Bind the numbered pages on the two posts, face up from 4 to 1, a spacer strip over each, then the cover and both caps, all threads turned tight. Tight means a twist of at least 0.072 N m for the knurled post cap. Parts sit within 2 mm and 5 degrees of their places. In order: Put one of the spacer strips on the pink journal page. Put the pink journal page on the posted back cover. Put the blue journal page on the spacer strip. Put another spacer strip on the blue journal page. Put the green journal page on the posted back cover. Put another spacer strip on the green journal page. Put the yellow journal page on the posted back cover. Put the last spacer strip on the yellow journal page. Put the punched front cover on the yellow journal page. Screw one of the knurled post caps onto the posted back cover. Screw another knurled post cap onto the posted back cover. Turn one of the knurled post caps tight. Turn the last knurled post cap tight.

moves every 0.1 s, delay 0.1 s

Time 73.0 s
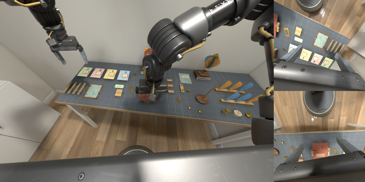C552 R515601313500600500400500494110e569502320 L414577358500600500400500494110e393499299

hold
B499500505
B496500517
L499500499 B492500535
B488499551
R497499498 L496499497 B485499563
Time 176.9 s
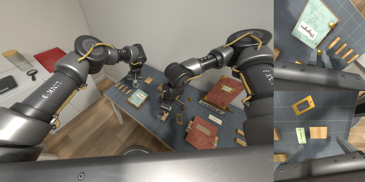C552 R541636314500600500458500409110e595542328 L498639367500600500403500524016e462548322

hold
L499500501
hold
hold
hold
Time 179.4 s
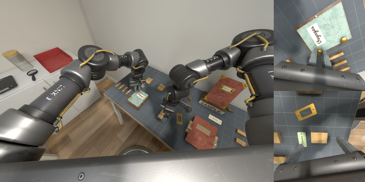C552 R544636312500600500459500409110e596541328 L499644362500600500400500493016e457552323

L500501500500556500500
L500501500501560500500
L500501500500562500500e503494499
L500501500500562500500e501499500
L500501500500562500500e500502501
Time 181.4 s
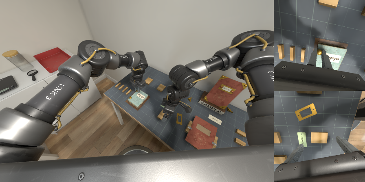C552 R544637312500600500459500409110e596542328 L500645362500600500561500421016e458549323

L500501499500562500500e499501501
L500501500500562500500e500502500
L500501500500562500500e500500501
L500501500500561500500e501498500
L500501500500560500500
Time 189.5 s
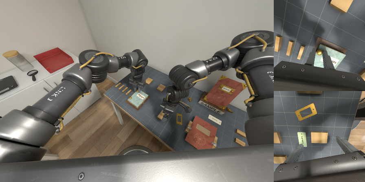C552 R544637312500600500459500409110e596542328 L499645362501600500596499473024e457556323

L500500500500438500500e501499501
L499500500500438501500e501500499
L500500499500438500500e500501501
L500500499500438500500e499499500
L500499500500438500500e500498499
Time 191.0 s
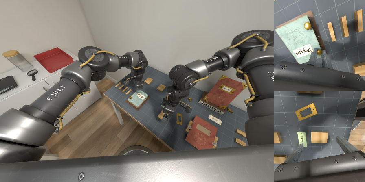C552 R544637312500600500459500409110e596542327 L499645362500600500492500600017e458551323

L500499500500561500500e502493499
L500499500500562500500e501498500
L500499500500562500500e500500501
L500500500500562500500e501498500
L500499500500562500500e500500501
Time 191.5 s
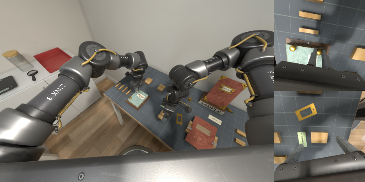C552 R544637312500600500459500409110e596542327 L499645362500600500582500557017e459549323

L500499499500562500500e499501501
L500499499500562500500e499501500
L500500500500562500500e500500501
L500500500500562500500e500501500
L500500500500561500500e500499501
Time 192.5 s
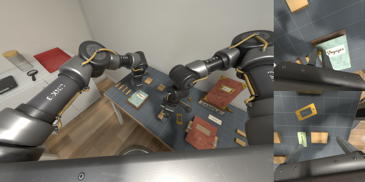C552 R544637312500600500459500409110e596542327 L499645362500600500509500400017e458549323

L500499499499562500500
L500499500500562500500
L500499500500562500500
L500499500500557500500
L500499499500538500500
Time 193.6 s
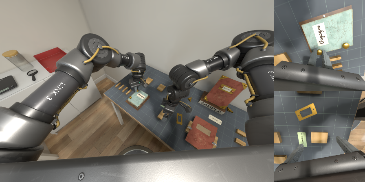C552 R544637312500600500459500409110e596542327 L499645362500600500407500463017e461543322

hold
L500500500500483500510
L500500500500465500507
L500500500500450500500
L500500500500443500500
L500500499500440500500
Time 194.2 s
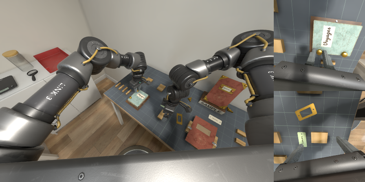C552 R544637312500600500459500409110e596542327 L500645362500600500444500417024e459547322

L499500499500439500500
L499500500500438500500
L500500500500438500500
L500500500500438500500
L500500499500438500500
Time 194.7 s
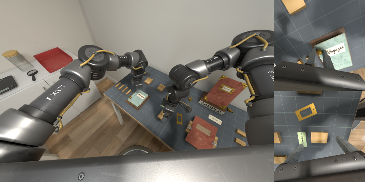C552 R544637312500600500459500409110e596542327 L500645362500600500543500410024e457554323

L500500499500438500500e499507501
L500500500500439500500e501500500
L500500500500439500500e502499500
L500500500500438500500e501500500
L500501500499438500500e502501500
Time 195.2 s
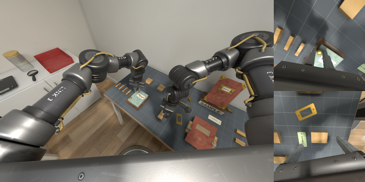C552 R544638312500600500459500409110e596543328 L499646362500600500600500491024e457557323

L500500500500438500500e500500501
L500499500500438500500e500498501
L500499499500438500500e500499501
L499499500500439500500e501500501
L500500500500438500500e501500500
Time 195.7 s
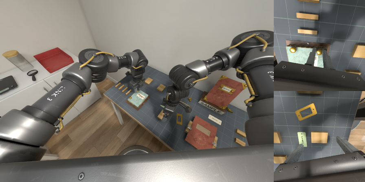C552 R544637312500600500459500409110e596542328 L499645362500600500557500582024e457556323

L500500500499438500500e501501499
L500500499499439500500e501502500
L500500499500439500500e500501501
L500500500500438500500e500499501
L500500500500438500500e500499500
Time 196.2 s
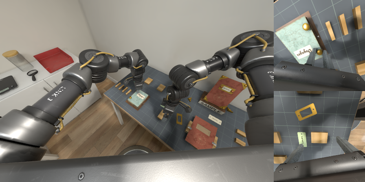C552 R544637312500600500459500409110e596542327 L500645362500600500458500591024e457556323

L499500500500439500500e500500501
L500499500500445500500
L500500500500456500486e501498500
L500500500500490500500
L500500500500525500500
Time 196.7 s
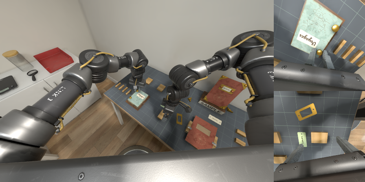C552 R544637312500600500459500409110e596542327 L499645362500600500407500537017e457555323

L500500499500550500500
L500500499500559500500e502486499
L500500500500561500493
L500499500500561500500e503489499
L500499500500561500500e502494499
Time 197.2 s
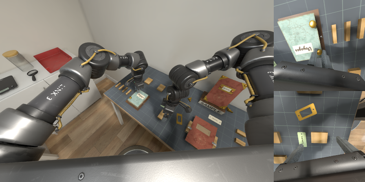C552 R544637312500600500459500409110e596542328 L499645362500600500475500597016e458550323

L500500500500562500500e501498500
L500500500500562500500e500502501
L500499500500562500500e500502501
L500499500500561500500e500501501
L500499500500562500500e500499501
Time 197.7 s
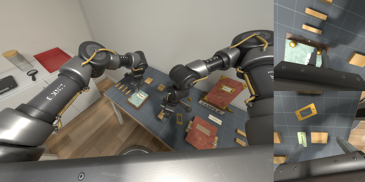C552 R544636312500600500459500409110e596542327 L500645362500600500572500570016e459549323

L500499500500562500500e501498501
L500499500500562500500e501499500
L500499500500561500500e500500501
L500500500500562500500e500500501
L500500500500562499500e498499501
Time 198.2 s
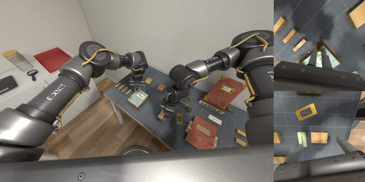C552 R544636312500600500459500409110e596541327 L499644362500600500597500474016e459549323

L500499500500562499500e498499501
L500499500500562500500e499501501
L500499500500563500500e500500501
L500499500500563500500e500499501
L500499500500563500500e501498500
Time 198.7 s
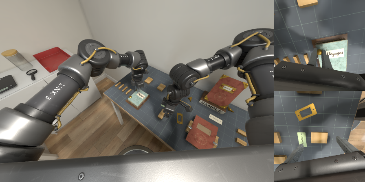C552 R544636312500600500459500409110e596541327 L499644362500600500526500403016e459548322

L500500500500562500500e501499501
L499500500500562500500e500498500
L500500500500559500500
L500499500500551500500
L500499499500532500500
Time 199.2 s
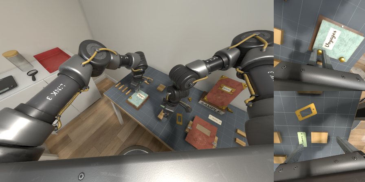C552 R544637312500600500459500409110e596542327 L499645362500600500434500425017e459547322

L500499499500514500500
hold
hold
hold
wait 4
L500499499500522500500
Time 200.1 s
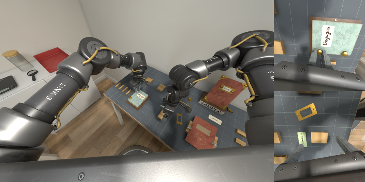C552 R544637312500600500459500409110e596542327 L499645362500600500425500433017e460546322

L500499499499540500500
L500499499500535500500
L499499500500516500500
L499499500
hold
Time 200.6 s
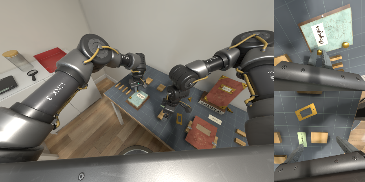C552 R544637312500600500459500409110e596542327 L499645362500600500406500467017e461543322

L500499500500500500500
hold
hold
L500499500500500500511
hold
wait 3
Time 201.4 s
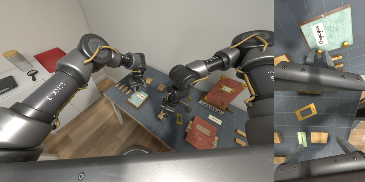C552 R544637312500600500459500409110e596542327 L499645362500600500406500467028e461543322

hold
L500497500
L500492499
L494484499500498500500
L485476499500493500500
L470473499500483500540
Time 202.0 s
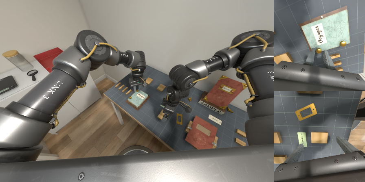C552 R544637312500600500459500409110e596542327 L497639362500600500407500464028e457538322

L457478497500472500540
L446483497499463500540
L443486497499458499540
L443487497500458500540
L446488496500461500540
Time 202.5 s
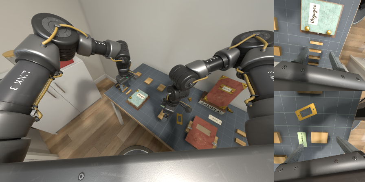C552 R544637312500600500459500409110e597542327 L473630360500600500443500418082e431531324

L453489496500469500528
L463491497499478500500
L477494498499487501500
L490497500
L498500500500499500500
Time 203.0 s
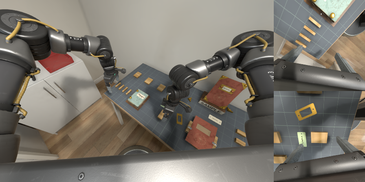C552 R544637312500600500459500409110e597542327 L457627359500600500475500403110e416529322

hold
hold
hold
hold
hold
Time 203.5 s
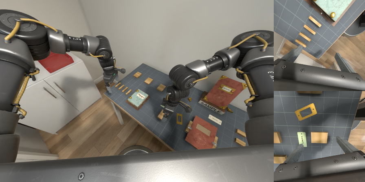C552 R544637312500600500459500409110e597542327 L457627359500600500475500403110e416529322

hold
hold
L500500500
hold
hold
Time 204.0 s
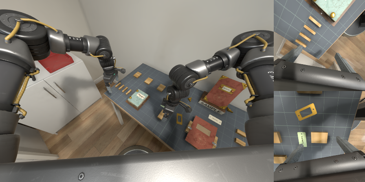C552 R544637312500600500459500409110e596542327 L457627359500600500475500403110e416529322

hold
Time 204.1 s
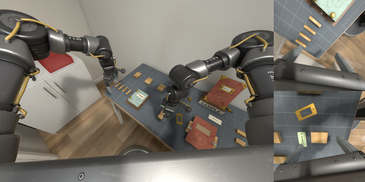C552 R544637312500600500459500409110e596542327 L457627359500600500475500403110e416529322

hold
L500500500
done
